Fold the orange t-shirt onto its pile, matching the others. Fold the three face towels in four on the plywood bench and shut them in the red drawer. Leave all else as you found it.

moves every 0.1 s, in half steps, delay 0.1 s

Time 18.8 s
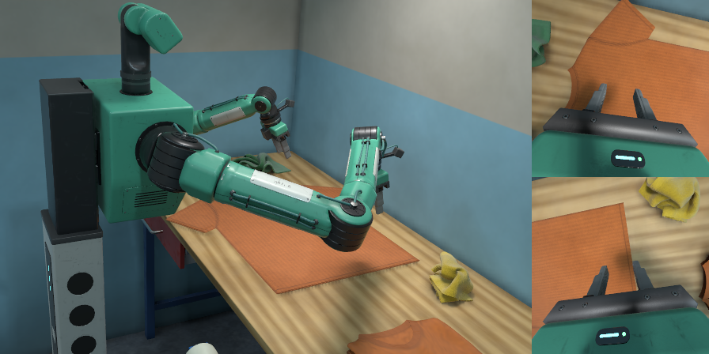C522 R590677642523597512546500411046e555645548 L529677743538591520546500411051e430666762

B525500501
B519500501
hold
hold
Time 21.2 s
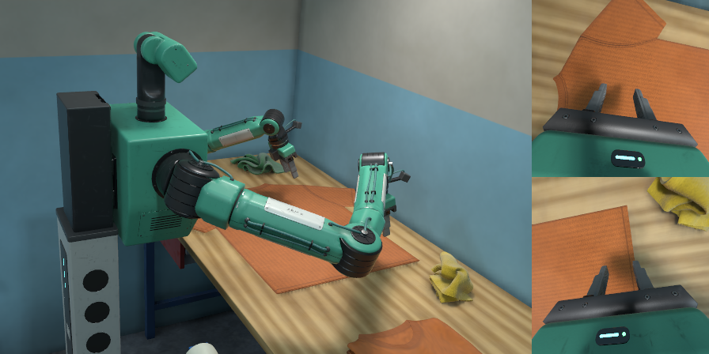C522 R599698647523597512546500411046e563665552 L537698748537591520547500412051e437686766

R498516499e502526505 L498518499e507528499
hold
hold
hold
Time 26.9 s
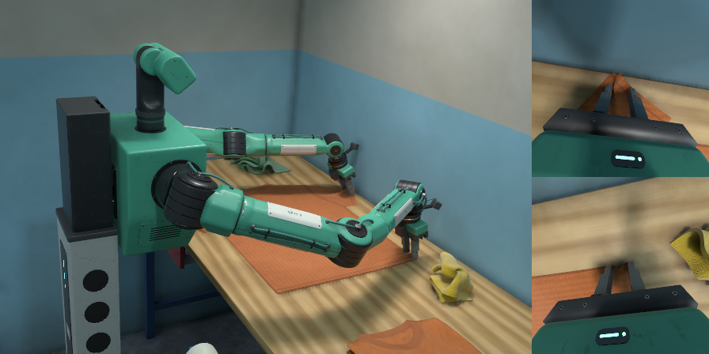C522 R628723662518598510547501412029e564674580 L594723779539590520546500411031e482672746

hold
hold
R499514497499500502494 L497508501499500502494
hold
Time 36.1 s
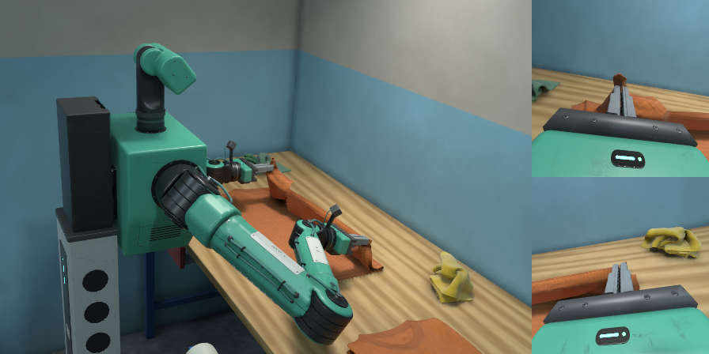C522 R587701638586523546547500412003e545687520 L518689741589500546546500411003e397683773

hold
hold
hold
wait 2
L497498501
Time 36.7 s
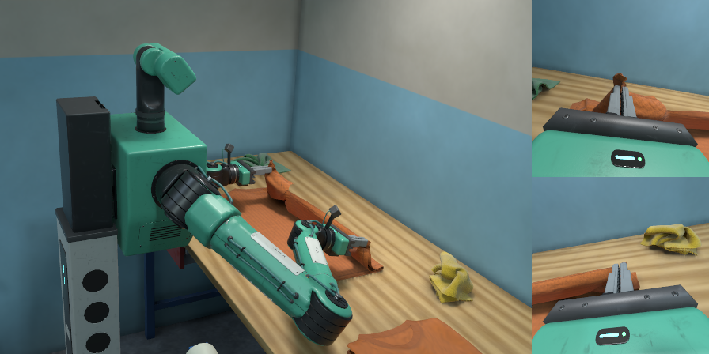C522 R587702638586524545546500411003e545687520 L518690741589500546546500411003e397683773

hold
hold
hold
R496506498497500505500 L491512495498510508500
R495512497494500511500 L487524491496520516500
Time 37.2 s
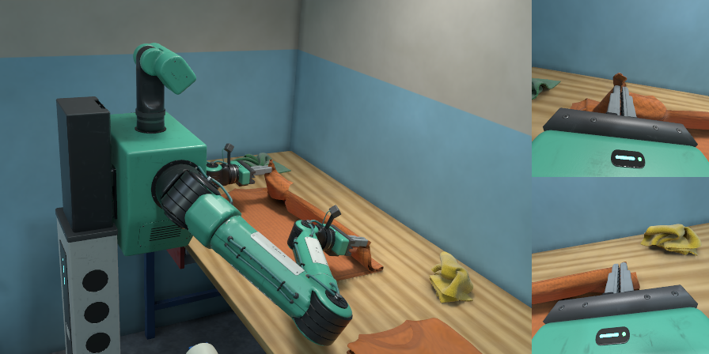C522 R587702638586524545546500411003e545687520 L518690741589500546546500411003e396683773

R495514497494500512500 L483530489496526521500
R495516497494500512500 L483532489496526521500
R495516497492500512500 L482532491496526521500
R495516497492500512500 L482532491495528522500
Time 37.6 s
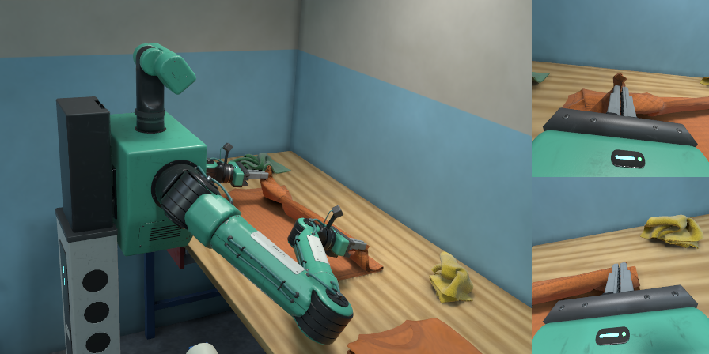C522 R586705638583533544547500411003e545686520 L515696739594513531531502405003e388674775

R495516497494500512500 L485530490495528522500
R496518498494500512500 L485530490496526521500
R496518498494500512500 L483532489496526521500
R495514497494500512500 L483530489494526520500
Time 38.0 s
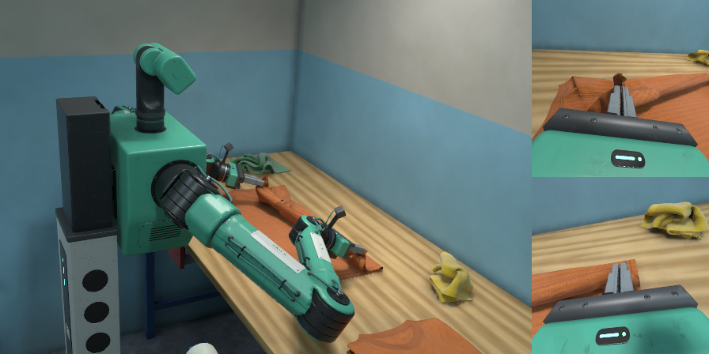C522 R585709638580543542547500412003e546686521 L512703737595529512512502401003e381665775

R495508497 L489516494496516512500
L494504499
hold
hold
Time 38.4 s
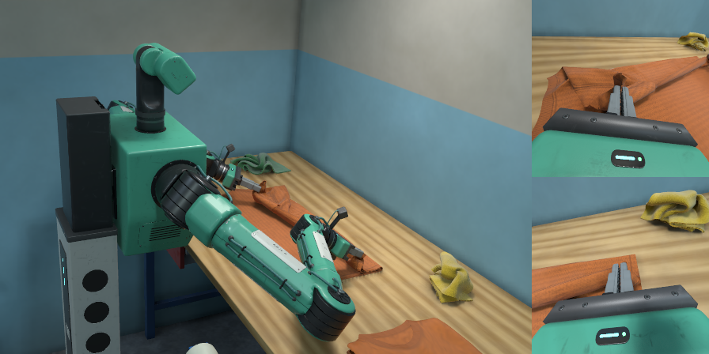C522 R584711638577548541547500412003e547686522 L510708736593537500500500400003e378661775

hold
hold
R503486499503502495500 L507476504503488495500
R506472501506502488500e504494502 L516454508503474490500
R506468501507500486500 L520444508505468487500
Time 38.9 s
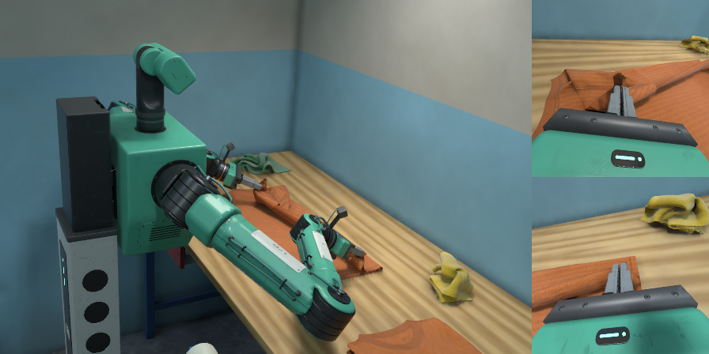C522 R585709638579546541546500411003e547686522 L511705737594535506506501400003e379662775

R506468501507500486500 L520444508503468486500
R505468503508500484500 L520446510503466486500
R505468503508500484500 L519444512506466485500e563538505
R505470503507500486500 L520444513506466485500
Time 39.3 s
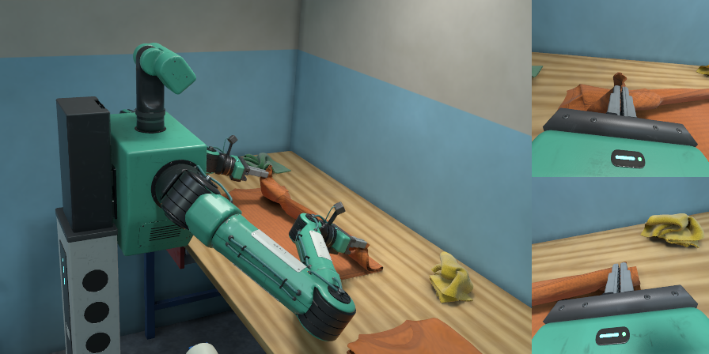C522 R586703639583534544547500411003e547685521 L516693739592525529530501405003e388669776

R508470502507500486500 L521446511503470486500
R514476507506500485500 L532454517504480488500
R523482512505500487500 L543460522505492491500
R527484514506500489500 L549464528505498491500
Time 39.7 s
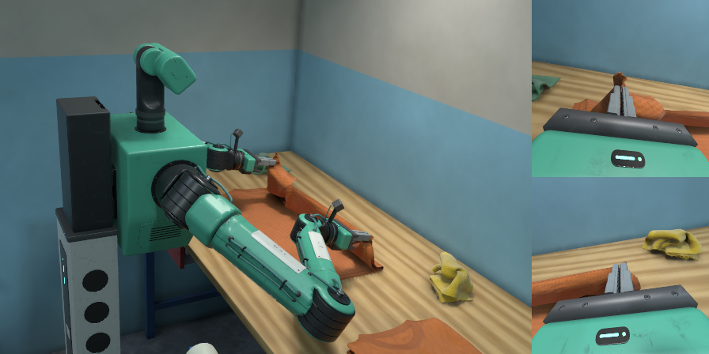C522 R589698640586524545547500411003e546686522 L522683742588515546546500411003e401676776

R527484514506500489500 L549468528505500491500
R527484514506500489500 L548466525505500491500e533500501
R528486512506500489500 L548466525505500491500e533498501
R528486512506500489500 L550466526505500491500e534500500
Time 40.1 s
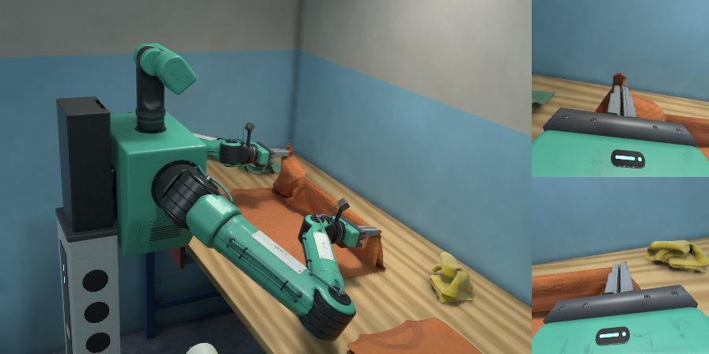C522 R595695643588515546546500411003e547688524 L533676748588509546546500411003e408677776

R527486514506500489500 L548468525504500493500e535502498
R527494514503500495500 L544482523e533504497
R527502514499500502500 L541498521500500500500e530504498
R529504513e513494518 L539504520498500504500
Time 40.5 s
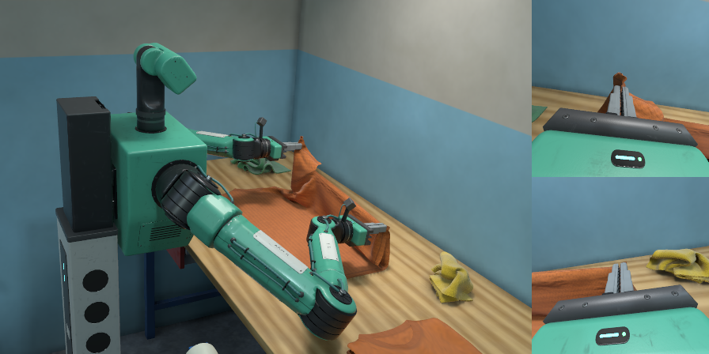C522 R602693647588510546546500411003e548689527 L544671754589504546546500411003e415677776

R528504515498500504500 L537506519
R528506515497500505500 L537504519498500504500
R528508515497500505500 L537508519497498505500
R525512513496500507500 L535514518499498506500
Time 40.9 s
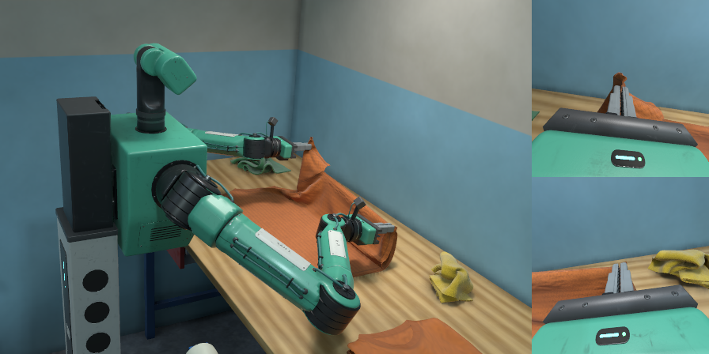C522 R608695650588513546547500412003e551688531 L552673758588508546546500411003e421678776

R521516511495500509500 L535522516497500505500
R521518511494500511500 L532526517496500507500
R521520511493500510500 L533526515496500507500e528500494
R520520510493500510500 L533526515496500507500
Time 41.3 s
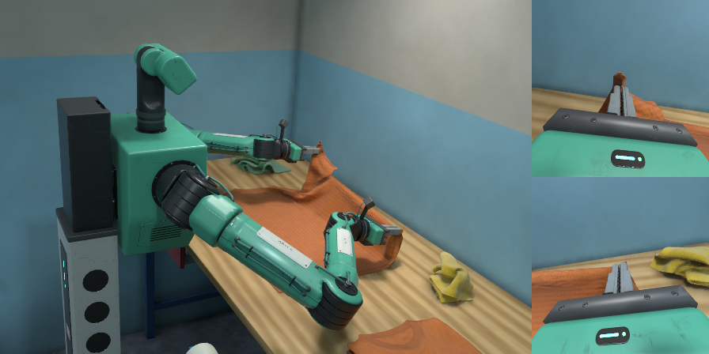C522 R613699653586521546547500412003e552688535 L560678762588513546546500411003e426679774

R518518509494500511500 L529524513497500505500
R511510506 L516516508498500504500
R504502502
L498496499
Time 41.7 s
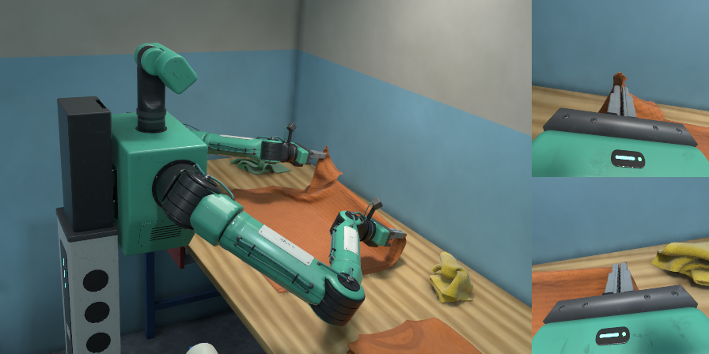C522 R617702655585527545547500412003e554687538 L566683765587517545546500411003e431679773

hold
L498498499500498500500
L498498499
hold
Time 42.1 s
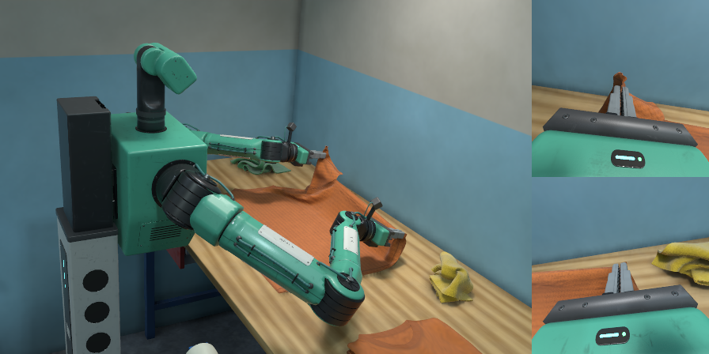C522 R617702655585527545547500412003e554687538 L566683765587517546546500411003e431679773

hold
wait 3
R502502501498502504500 L512510508499500502500
R506508505497502505500e509492514 L525522517498500504500
R510510507497500505500 L532528521497500505500
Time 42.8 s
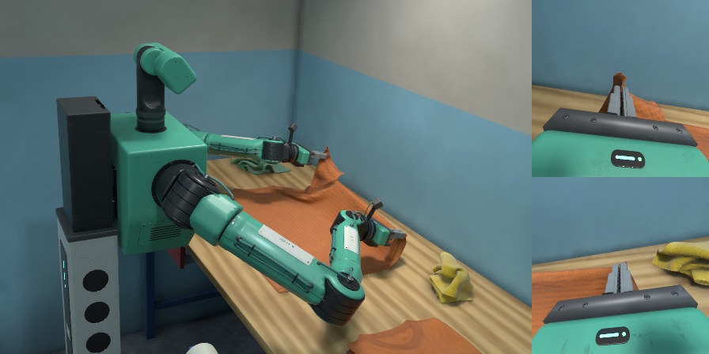C522 R617703655585529544546500411003e554687538 L568684766587518545546500411003e432680773

R510510507497500505500 L532528521497498505500
R508508506497500505500 L530526520497498505500
R508510506497500505500 L528526519499500506500e528496494
R508508506495500506500 L525526517496500507500
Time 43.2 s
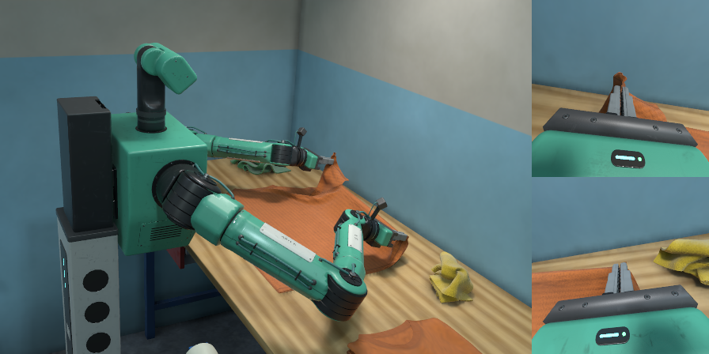C522 R620705657584533544546500411003e555686541 L575691770586523545547500412003e437681771

R509508505494500508500 L523528516495500509500
R507506504495500509500 L522528514495500509500
R504508505495500509500 L520528513496500507500
R506508505496500507500 L520528513496500507500
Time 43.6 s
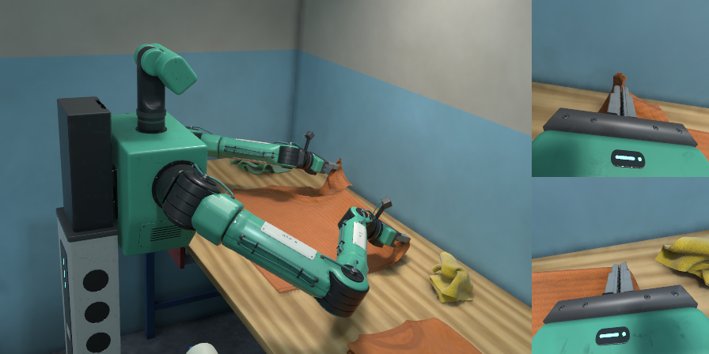C522 R621707659581540543547500411003e557685543 L580697774585529544546500411003e442680770

R507508504496500507500 L519526512496498507500
R504504502 L511516506497498505500
hold
L497496501
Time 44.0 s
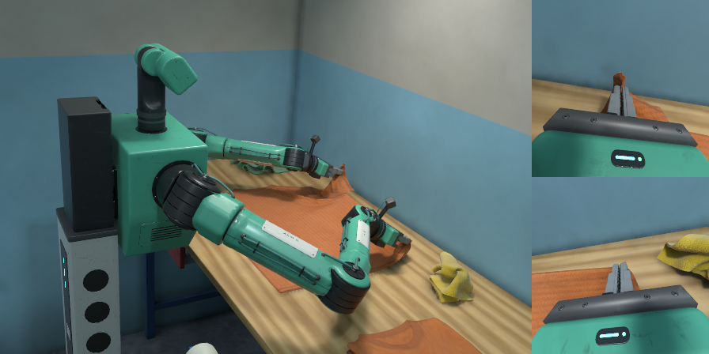C522 R623709660579544542547500412003e558684545 L584702776583534544547500412003e446681768

hold
hold
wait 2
R501498498
hold
